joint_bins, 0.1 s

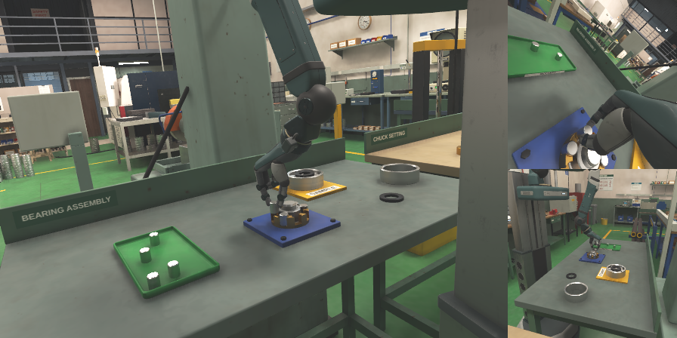R joints -33 79 122 -58 0, 355 208 67, 0 0 -100, 84 55 0, 7, tips 15 31 124, 16 60 125, 7 45 62. Torso joints 969. Base. Camera -348 425 318, 94 -24 -23, -27 -96 -9

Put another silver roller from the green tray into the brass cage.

128 129 127 127 128 0 128 128 128 128 128 128 128 128 128 128 128 128 128
